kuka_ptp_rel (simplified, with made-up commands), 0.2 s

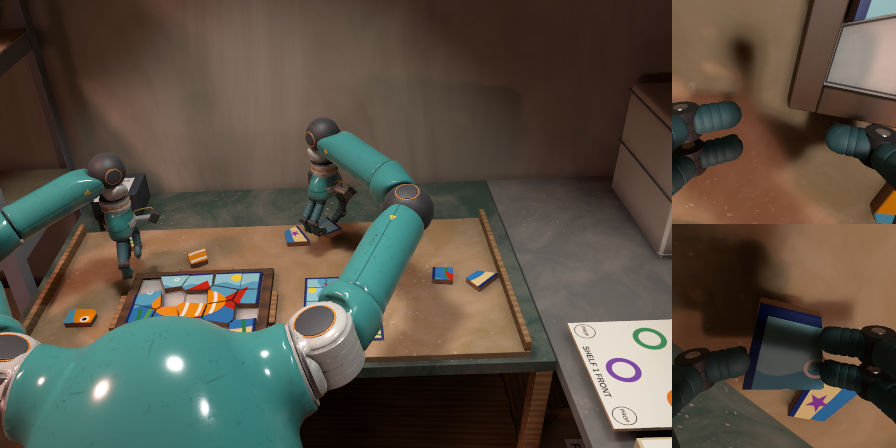R joints 125 66 -77 69 -82 95 76, 648 -274 63, 1 0 -100, -72 70 -1, 40, tips 0 -29 130, 12 28 130, -12 29 130. L joints 115 60 -60 89 -88 102 -120, 577 161 51, -1 -1 -100, -100 -7 1, 48, tips 0 33 130, 12 -32 132, -12 -33 132. Torso joints 264. Base. Camera -623 -215 900, 84 -5 -55, -9 -100 -4

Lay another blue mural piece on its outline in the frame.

R: PTP_REL {A1 0.22, A2 -2.46, A3 1.51, A4 6.31, A5 0.08, A6 0.04, A7 -11.01}
R: GRIP(25.6)
L: PTP_REL {A1 1.09, A2 -2.32, A3 -0.69, A4 -8.33, A5 -1.86, A6 -0.22, A7 -0.31}
L: GRIP(49.0)
